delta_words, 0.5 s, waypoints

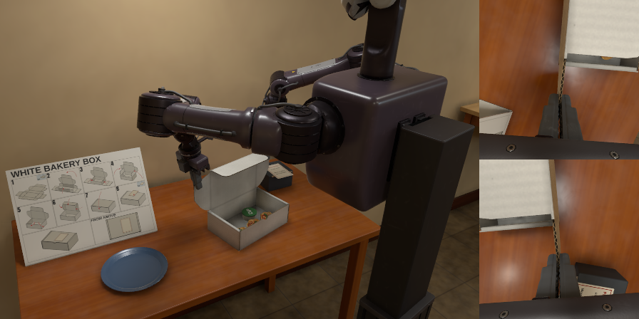R 115 674 1393, -13 98 -12, -69 0 72, 2. L -123 673 1165, 13 98 12, 69 0 -72, 2. Base. Camera 876, 1 44 90, 100 -2 0

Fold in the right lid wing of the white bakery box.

R right 8 near 12 cw 16 open 1 L right 12 near 8 ccw 16 open 1 B500500500
